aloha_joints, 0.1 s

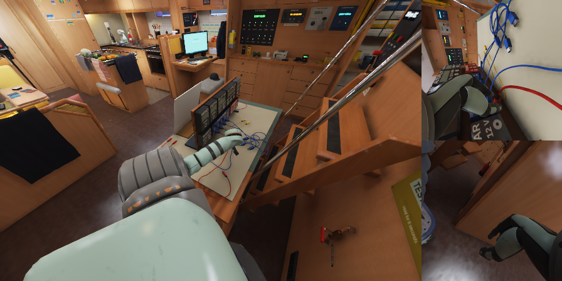R joints -27 31 -25 74 12 1 12, 132 -339 610, 0 0 -100, 99 17 0, 13, tips 13 22 105, 13 57 105, 6 37 62. L joints 5 35 9 93 14 -95 40, 381 596 919, -34 58 -74, -86 -51 0, 1, tips 12 -29 105, 13 -49 106, 6 -38 53. Torso joints 352. Base. Head 62 42. Camera 47 74 1488, 33 66 -68, 88 -47 -3
[0.091, 0.616, 0.155, 1.621, 0.247, -1.655, 0.703, 0.02, 0.012, -0.029, 0.105, 0.013, -0.049, 0.106, 0.006, -0.038, 0.053, -0.476, 0.541, -0.429, 1.289, 0.210, 0.015, 0.206, 0.16, 0.013, 0.022, 0.105, 0.013, 0.057, 0.105, 0.006, 0.037, 0.062, 0.352, 0.000, 0.000, 0.000, 1.084, 0.731]

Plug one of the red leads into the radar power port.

[0.045, 0.654, 0.163, 1.599, 0.244, -1.570, 0.687, 0.00, 0.013, -0.036, 0.103, 0.014, -0.041, 0.104, 0.006, -0.038, 0.053, -0.476, 0.541, -0.429, 1.289, 0.210, 0.015, 0.206, 0.16, 0.013, 0.021, 0.105, 0.013, 0.057, 0.106, 0.006, 0.037, 0.062, 0.352, 0.000, 0.000, 0.000, 1.084, 0.731]
